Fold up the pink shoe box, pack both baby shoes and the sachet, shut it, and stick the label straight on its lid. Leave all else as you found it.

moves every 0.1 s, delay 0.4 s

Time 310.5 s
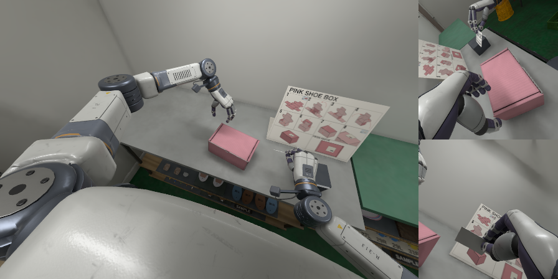C555 R578627321512567574522426563000t515541624i520551626m504550626r487547622l473549609e622602203 L515628372495600492412500548060t515490624i521416625m504416625r488415621l473413609e435571341 E521556

R456509523504505502500e451526528
R458509522504505502500e453520526
R464508519504504502500e460514522
R473506514i499489496e471509517
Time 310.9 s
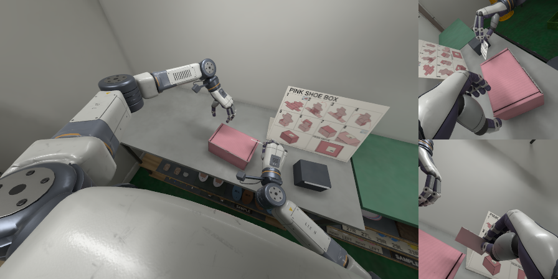C555 R558628332517562577529422556000t515541624i520551626m504550626r487547622l473549609e601624218 L515628372495600492412500548060t515490624i521416625m504416625r488415621l473413609e435571341 E521556

R484504508502501501500e484505509
hold
hold
hold
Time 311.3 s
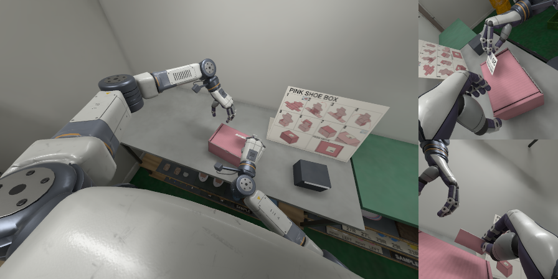C555 R543631340520558579534420549000t515540624i521550626m505550625r487547622l473549609e583632228 L515628372495600492412500548060t515490624i521416625m504416625r488415621l473413609e435571341 E521556

hold
R500504501498501499500 L501502489501503501500
R500507501496501499500 L502504477502505503500
R500509501494502499500 L505506467503505505500
